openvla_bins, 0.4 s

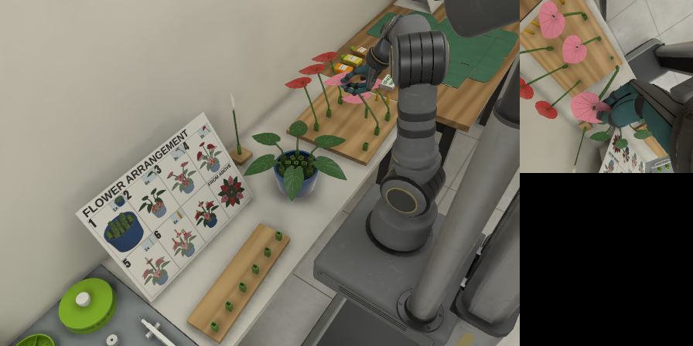R 236 -251 1152, -77 2 64, 42 77 47, 0, tips 12 34 104, 17 44 104, 3 44 103. Base. Camera 980, -7 -67 -74

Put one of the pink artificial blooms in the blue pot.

75 164 85 116 67 52 0 128 128 128 128 128 128 128 128 128 128 128 128
